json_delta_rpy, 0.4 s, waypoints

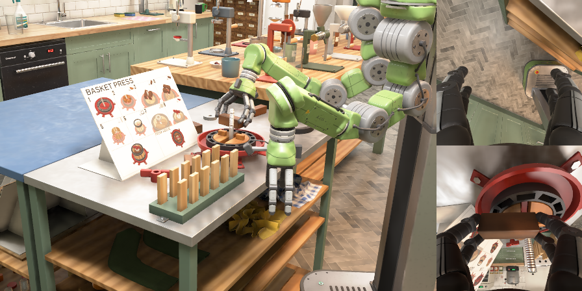R 525 -136 107, 33 43 -84, -80 61 0, 84, tips 19 -51 147, 18 49 147, -18 49 146, -18 -51 146. L 403 428 91, 0 0 -100, 0 -100 0, 126, tips 18 74 147, 18 -74 147, -18 -74 147, -18 74 147. Base. Camera 521 1514 630, 3 -93 -36, -100 -4 2

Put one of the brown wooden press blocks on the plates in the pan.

{"right": {"position": {"x": -18.4, "y": 33.5, "z": -7.3}, "rotation": {"roll": 0.5, "pitch": -0.1, "yaw": 7.2}, "grip": 0.55, "thumb": {"thumb_x": 0.0, "thumb_y": 18.0, "thumb_z": -0.8}, "index": {"index_x": 0.0, "index_y": -26.8, "index_z": -3.0}, "middle": {"middle_x": 0.0, "middle_y": -26.8, "middle_z": -3.0}, "ring": {"ring_x": 0.0, "ring_y": 28.1, "ring_z": -2.8}}, "left": {"position": {"x": 0.1, "y": 0.0, "z": -0.1}}, "base": {"forward": -0.1, "left": -0.3, "turn_left": 0.0}}
